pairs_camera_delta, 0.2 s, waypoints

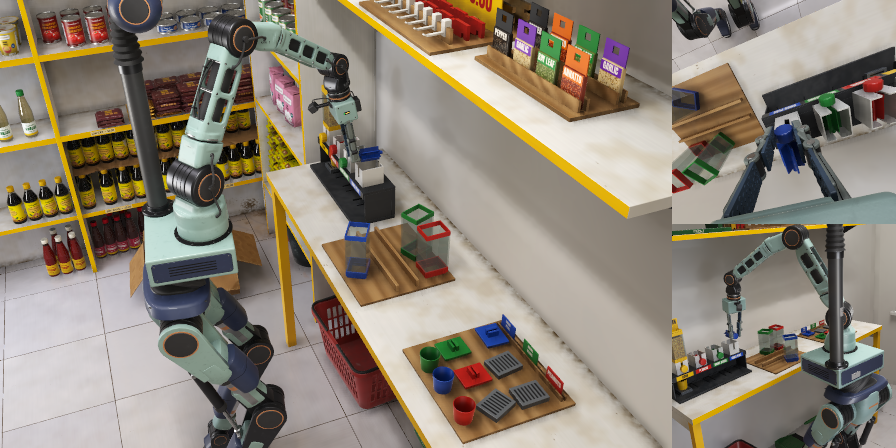R 48 -212 2110, 20 79 57, -27 -52 81, 30. Base. Camera 1226, -3 -83 -56

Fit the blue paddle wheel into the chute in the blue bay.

position x=-3 y=+7 z=+7 rotation rx=+0.6 ry=-3.6 rz=-1.8 grip=-8
